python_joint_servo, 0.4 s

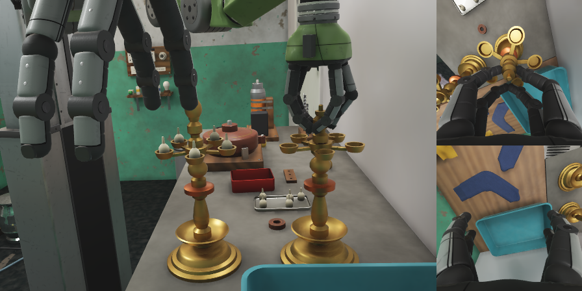R joints 46 -8 94 32 107 162 -29, 386 -514 341, 0 0 -100, 0 100 0, 126, tips 18 -74 147, 18 74 147, -18 74 147, -18 -74 147. L joints -39 21 50 37 128 136 -25, 496 -144 252, 0 0 -100, 97 -23 0, 19, tips 19 16 147, 18 -18 146, -18 -6 146, -18 4 146. Torso joints 820. Base. Camera 540 -766 391, -31 91 -27, 95 31 -6
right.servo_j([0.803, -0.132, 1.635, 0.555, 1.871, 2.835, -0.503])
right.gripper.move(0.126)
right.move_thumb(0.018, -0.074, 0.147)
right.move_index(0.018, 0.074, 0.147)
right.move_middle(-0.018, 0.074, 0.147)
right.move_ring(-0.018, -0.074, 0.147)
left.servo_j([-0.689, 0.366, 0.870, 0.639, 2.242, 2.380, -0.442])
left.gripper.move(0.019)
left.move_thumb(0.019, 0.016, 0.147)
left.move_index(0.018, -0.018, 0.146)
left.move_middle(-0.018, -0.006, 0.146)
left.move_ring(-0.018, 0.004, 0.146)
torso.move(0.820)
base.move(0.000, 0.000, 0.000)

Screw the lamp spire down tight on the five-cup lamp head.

right.servo_j([0.802, -0.134, 1.636, 0.556, 1.870, 2.835, -0.502])
left.servo_j([-0.688, 0.259, 1.046, 0.548, 2.276, 2.339, -1.168])
left.gripper.move(0.004)
left.move_thumb(0.019, 0.000, 0.140)
left.move_index(0.018, 0.003, 0.137)
left.move_middle(-0.018, 0.015, 0.134)
left.move_ring(-0.018, -0.019, 0.133)
